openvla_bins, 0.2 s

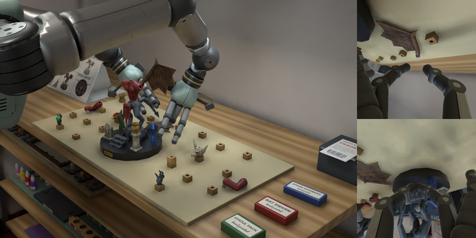R -38 18 1417, -49 82 30, 8 39 -92, 0, tips 0 -9 145, 23 90 138, 0 5 146, -23 93 137. L -77 -53 1566, 68 72 12, 7 -22 97, 23, tips 0 21 145, 23 -101 131, 0 -19 147, -23 -103 129. Base. Camera 638, 0 -92 -39

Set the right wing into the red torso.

128 128 128 128 128 128 0 128 128 128 128 128 128 128 128 128 128 128 128 142 142 133 125 119 123 45 128 128 128 128 128 128 128 128 128 128 128 128 128 128 128
